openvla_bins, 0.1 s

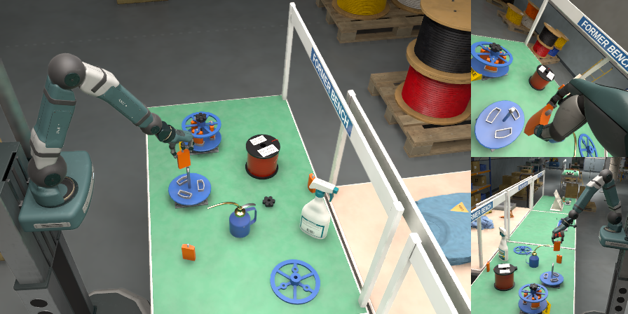R -198 -17 1779, -3 68 73, 89 -32 33, 28, tips 15 16 124, 15 74 125, 6 45 63. Base. Camera 2420, 0 -72 -70

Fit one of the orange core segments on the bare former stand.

123 122 147 128 121 122 34 128 128 128 128 128 128 128 128 128 128 128 128
